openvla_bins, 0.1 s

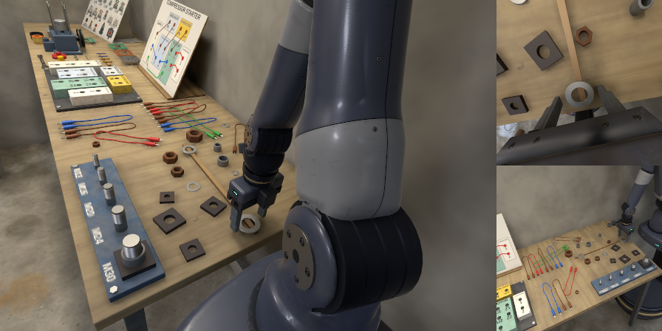R 2 119 610, -15 79 60, 77 -29 57, 70. Base. Camera 483, 15 -79 -59

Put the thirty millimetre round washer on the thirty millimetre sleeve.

128 129 129 128 128 128 162 128 128 128
